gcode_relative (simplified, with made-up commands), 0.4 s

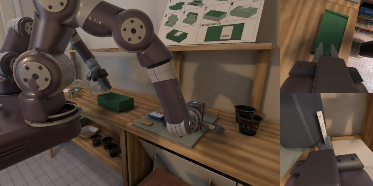R 519 -402 887, 98 7 -18, 18 1 98, 4. L 507 178 905, 10 -60 -79, -99 -10 -5, 25. Base. Camera -79 -604 1134, 72 64 -27, 66 -75 -3

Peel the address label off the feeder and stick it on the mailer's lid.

T1 G91 G1 X-37.2 Y-8.0 Z43.4 A-3.9 B-0.3 C-0.4 S0.1
T2 G91 G1 X-0.5 Y-1.1 Z0.5
